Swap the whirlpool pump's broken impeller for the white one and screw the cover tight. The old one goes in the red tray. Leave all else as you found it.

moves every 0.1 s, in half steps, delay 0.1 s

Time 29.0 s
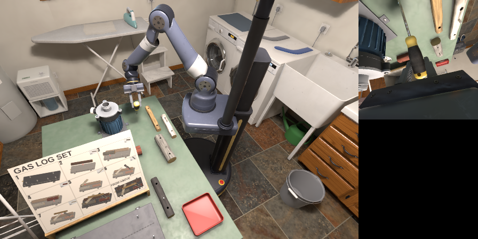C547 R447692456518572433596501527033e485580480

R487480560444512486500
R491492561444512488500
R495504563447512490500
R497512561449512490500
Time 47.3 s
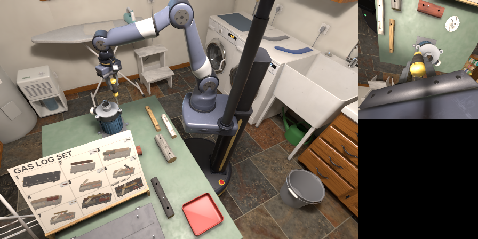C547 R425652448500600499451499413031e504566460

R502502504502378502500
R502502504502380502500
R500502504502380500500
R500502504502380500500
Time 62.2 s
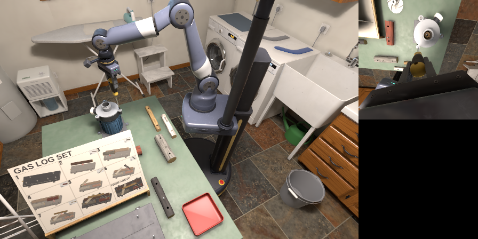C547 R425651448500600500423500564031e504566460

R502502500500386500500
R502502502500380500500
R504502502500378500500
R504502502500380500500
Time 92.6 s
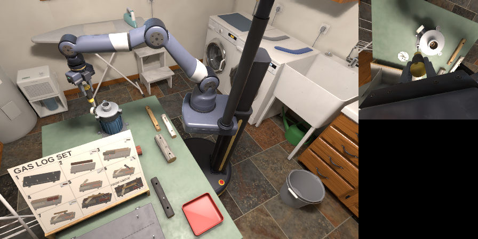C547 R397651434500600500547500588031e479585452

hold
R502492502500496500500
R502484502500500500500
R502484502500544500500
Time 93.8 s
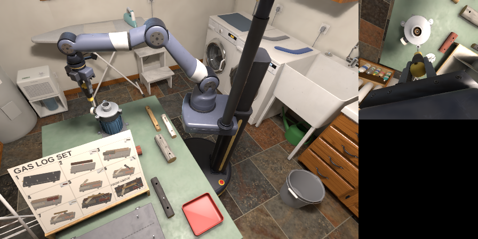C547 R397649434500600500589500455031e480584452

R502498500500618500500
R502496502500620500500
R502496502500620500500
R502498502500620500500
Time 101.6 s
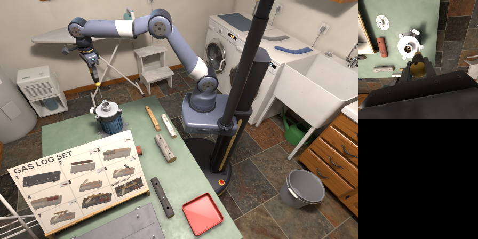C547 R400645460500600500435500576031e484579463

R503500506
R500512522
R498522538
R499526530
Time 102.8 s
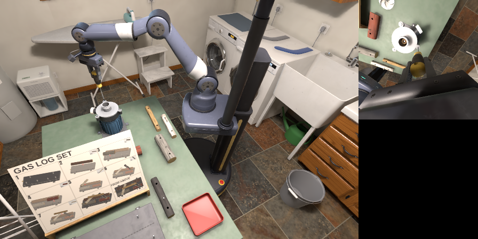C547 R399652465500600500404500529031e482581465

R502504500502380502500
R502504500502382500500
R502504500502382500500
R502502502500378500500
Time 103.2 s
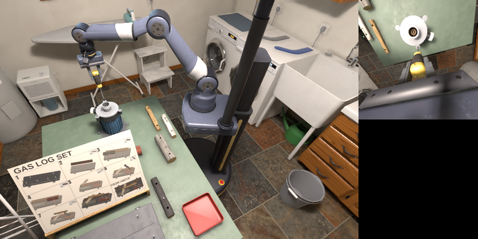C547 R399652465500600500417500445031e482581465

R502502502500380502500
R504502502500382502500
R504502500502382502500
R502502500502382502500
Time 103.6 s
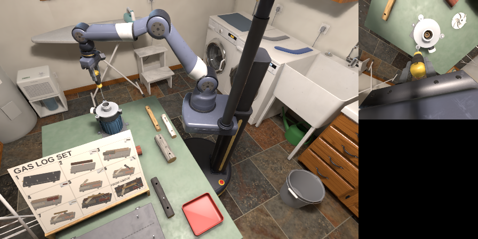C547 R399652465500600499492499400031e482581465

R502502502502382500500
R502502502500382500500
R504502502500382502500
R504502502500384502500
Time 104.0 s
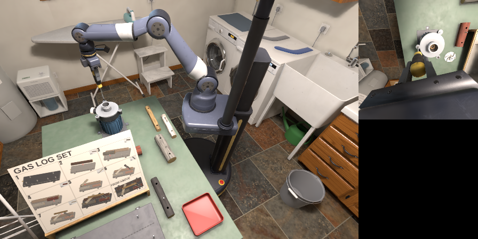C547 R399652465500600500573500431031e482581465

R502502502500382502500
R502502502500380500500
R502502502500380502500
R502502502500380502500
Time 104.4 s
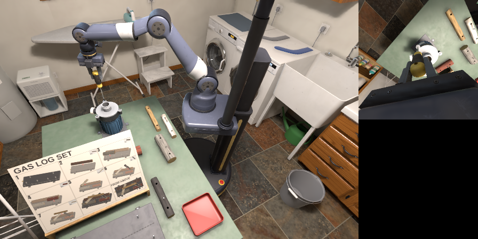C547 R399652465500600500599500512031e483580465

R502502502500390502500
R502502502500430500500
R502504502500474500500
hold
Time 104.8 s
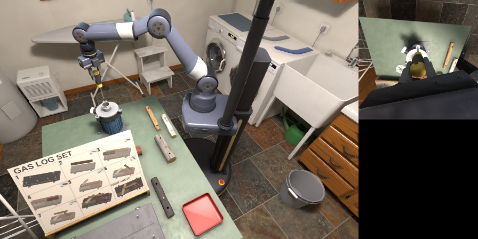C547 R400652465500600500565500576031e483580465

hold
R502492502500496500500
R502484502500502500500
R502482500500546500500
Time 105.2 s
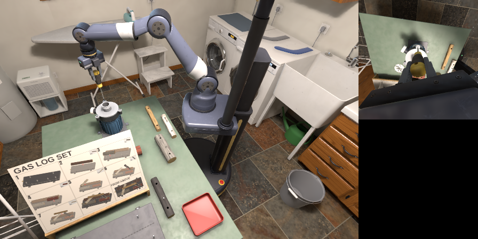C547 R399652465500600500563500578031e483580465

R502492500500592500500
R502498500500616500500
R502498500500620498500
R502496500500620498500
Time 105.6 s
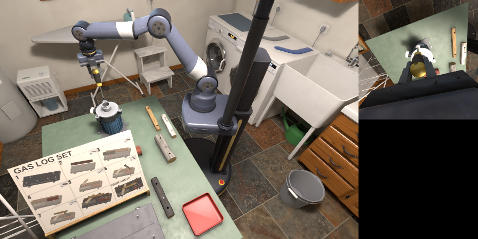C547 R399650465500600500595500533031e483580465

R502498500500618500500
R502498500500620500500
R502498500500618500500
R500498500500620500500
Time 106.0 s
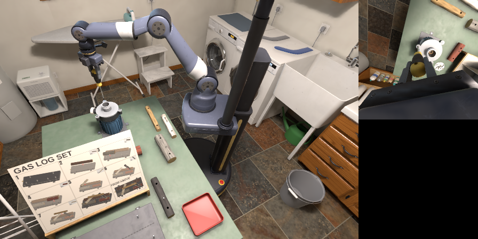C547 R399650465500600500585500447031e483580465

R500498500500620500500
R502498502498620500500
R502498502498618500500
R502496502500618500500
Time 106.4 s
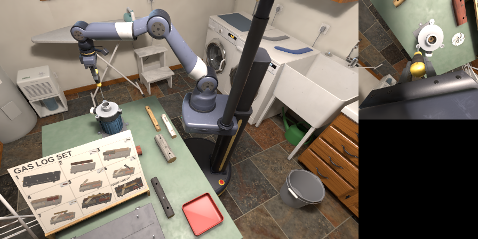C547 R399650465500600500511500401031e483580465

R502498502500618500500
R502498502500620500500
R502498504498620500500
R502498504498620500500
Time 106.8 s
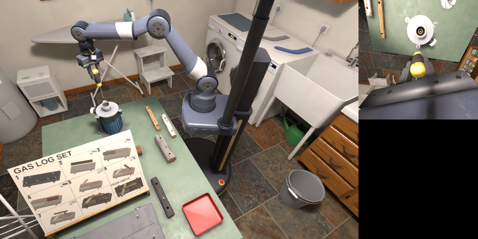C547 R399650465500600500430500429031e483580465

R502498502500620500500
R502498502500620498500
R504498502500618500500
R504498504500616500500
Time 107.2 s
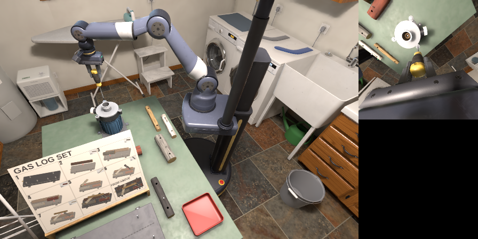C547 R399650465500600500401500512031e482581465

R504498502500610500500
R502508502500572500500
R502516500500516500500
R502512500500454500500
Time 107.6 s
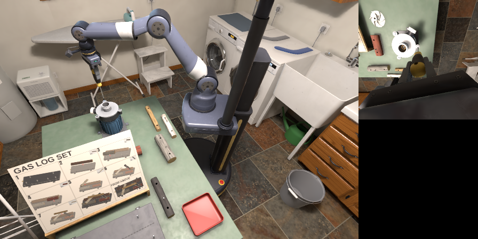C547 R399651465500600500434500575031e483580466

R502504502500406500500
R502502502500386500500
R502502502500382500500
R502502500500380500500
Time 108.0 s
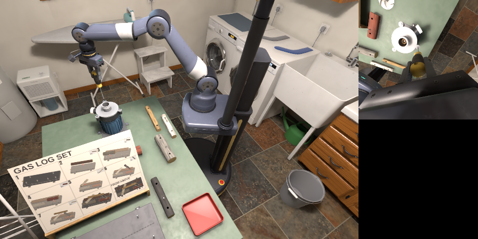C547 R399652465500600500404500529031e482581465

R502502500502380500500
R502502500502380500500
R502502502500378500500
R504502502500378500500
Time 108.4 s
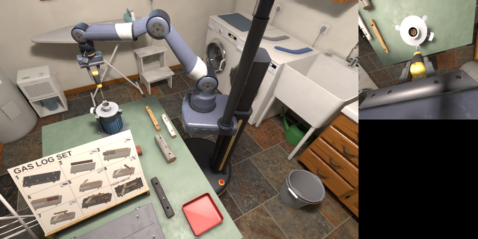C547 R399652465500600500417500444031e482581465

R504502502500380502500
R504502502502380502500
R502502502502382500500
R502502502502380500500
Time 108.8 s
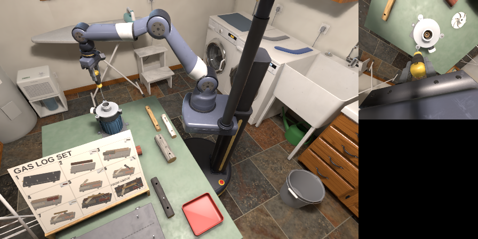C547 R399652465500600500491500400031e482581465

R504502502500378502500
R504502502500380502500
R502502502502378502500
R502502502502378502500
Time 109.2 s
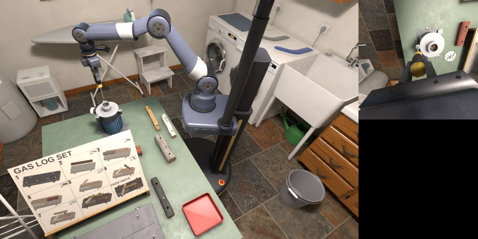C547 R399652465500600500571500430031e483580465

R502502504500380502500
R502502504500380502500
R502502502500380502500
R502502502502380502500
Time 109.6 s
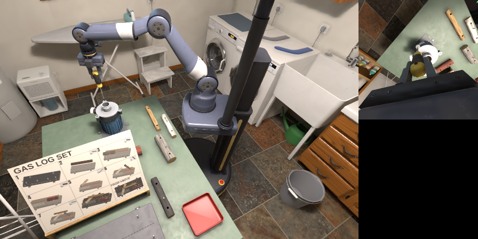C547 R400652465500600500599500511031e483580465

R502502502500388502500
R500502502500426500500
R500502502
hold
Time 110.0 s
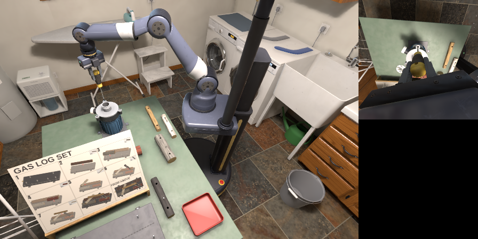C547 R399652465500600500566500575031e483580465

hold
R502492502500496502500
R502484502500500502500
R502484502500544500500
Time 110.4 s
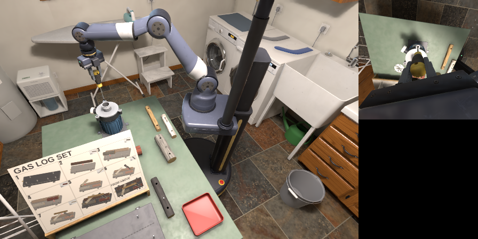C547 R399651465500600500563500578031e483580465

R504492500500592500500
R502498500500614500500
R502498500500616500500
R502498500500616498500
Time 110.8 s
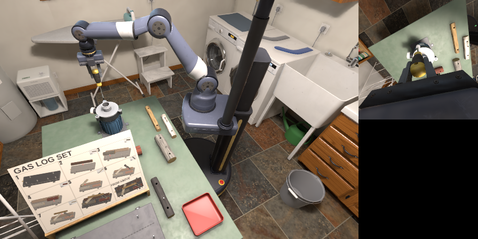C547 R399650465500600500598500521031e483580465

R502498500498618498500
R502498500498620500500
R502496500500620500500
R502496500500620500500
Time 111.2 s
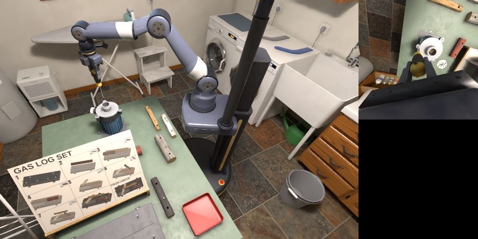C547 R399650465500600500578500438031e483580465

R500498502500620500500
R500498502500618500500
R502498502500618498500
R502498502500618498500
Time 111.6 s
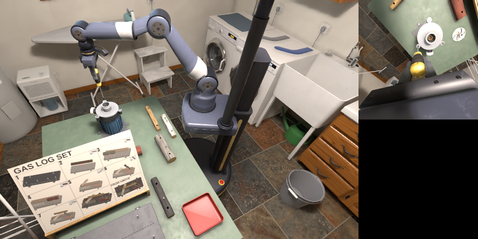C547 R399650465500600500500500400031e483580465

R502498502500618500500
R502498502500620500500
R502498502500622500500
R502498504500618500500
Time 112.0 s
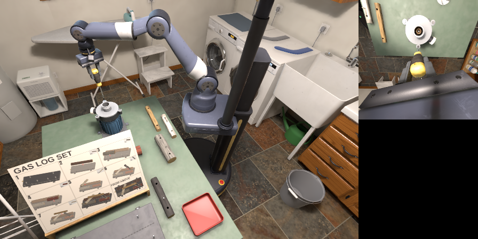C547 R399650465501600500422501438031e482581465

R502498504500618502500
R504498502500620500500
R504496502500620500500
R502498502500618500500
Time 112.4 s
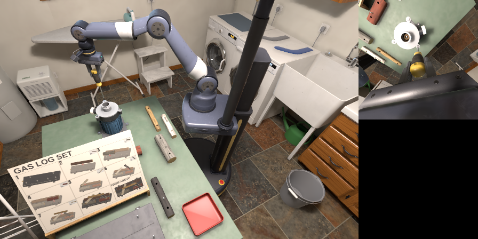C547 R399650465501600500402501522031e482581465

R504500502500610500500
R504508502500570500500
R502514502500518500500
R502512500500456500500
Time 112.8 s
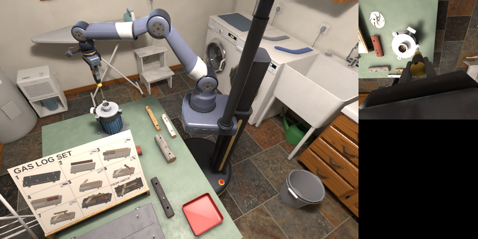C547 R399651465500600500434500575031e483580465

R502504500500408500500
R502502502500386500500
R502502502500380500500
R502502502500380500500
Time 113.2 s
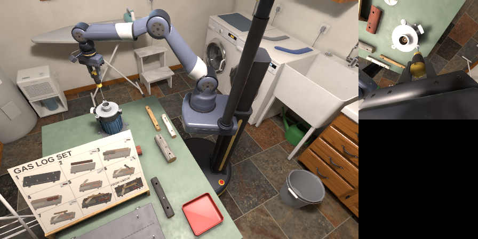C547 R399652465500600500402500519031e482581465

R502502500500380500500
R502502500502382500500
R504502500502378502500
R504502502500380500500
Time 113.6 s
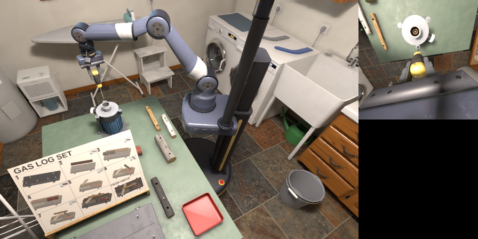C547 R399652465500600500424500435031e482581465

R502502502500382500500
R502502502502382500500
R504502500502378502500
R504502502502380502500
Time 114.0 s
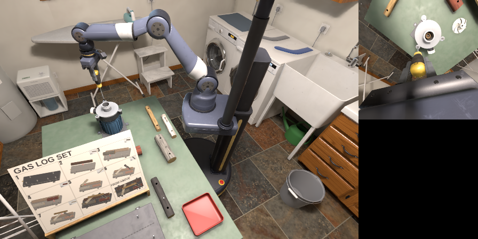C547 R399652465500600500503500400031e482581465

R502502502500382500500
R502502502500380500500
R504502502502382502500
R504502502502380502500
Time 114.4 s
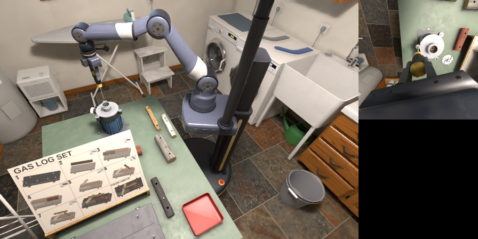C547 R399652465500600500579500439031e482581465

R502502504500380502500
R502502504500382500500
R502502502500380502500
R502502502502380502500
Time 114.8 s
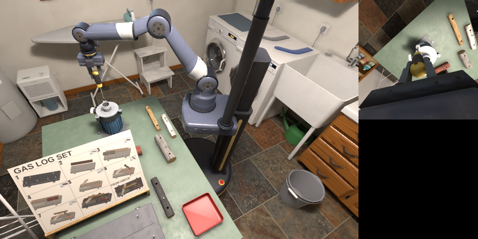C547 R399652465500600500597500523031e483580465

R502502502500390502500
R500502502500430500500
hold
R502502502
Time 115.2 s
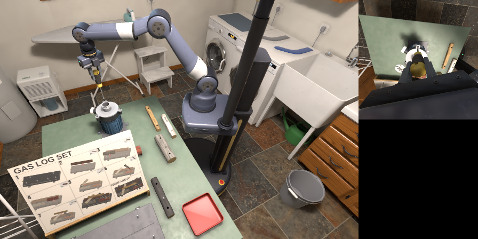C547 R399652465500600500564500577031e483580465

hold
R502500502
R502492502500496500500
R502484502500500500500
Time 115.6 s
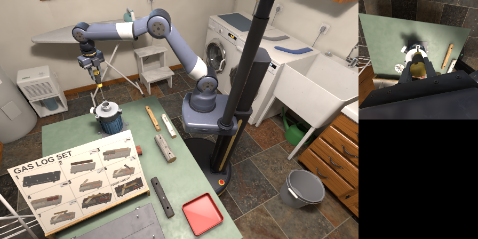C547 R399652465500600500564500577031e483580465

R502482500500544500500
R502492500500592500500
R502498500500614500500
R502498500500618500500
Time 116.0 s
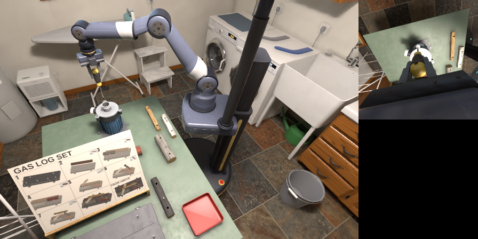C547 R399650465500600500591500542031e483580465

R502498500500618500500
R502498500500620500500
R502498500500618498500
R502498500500618498500
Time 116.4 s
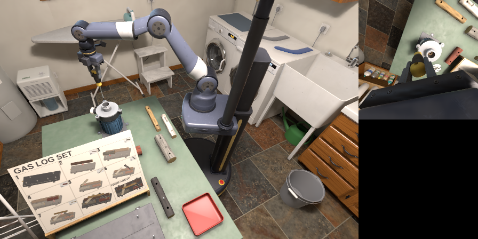C547 R399650465500600500590500456031e483580465

R502498500500618500500
R502496500500618500500
R502496502500618500500
R500498502500620500500
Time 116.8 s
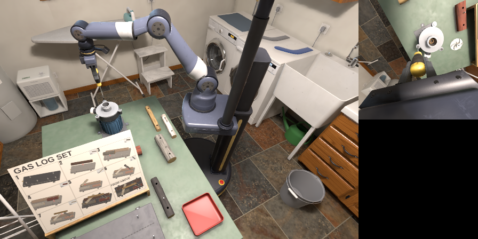C547 R399650465500600500523500403031e483580465

R500498502498620500500
R502498502498620500500
R502498504500620500500
R502498504500618500500
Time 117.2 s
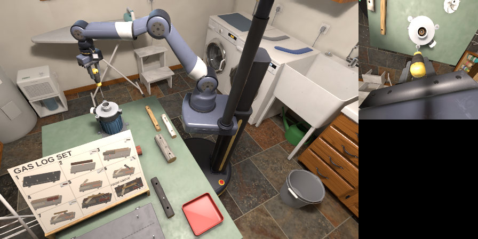C547 R399650465500600500437500422031e482581465

R502498502500618500500
R504498502500620500500
R504498502500618500500
R504498502500620500500
